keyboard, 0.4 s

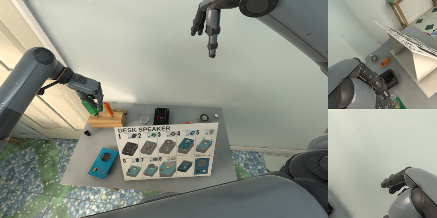R 114 211 390, 0 100 0, -20 0 98, 96, tips 17 -13 122, 29 106 123, 6 107 125, -18 107 121. L -285 469 368, 1 100 0, -100 1 -3, 0, tips 24 -41 122, 25 -59 125, 6 -35 77, -12 -33 67. Base. Head -11 54. Camera 761, 0 81 58, 100 0 0

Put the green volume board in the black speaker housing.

L> d94 r1 w17 e3 l1
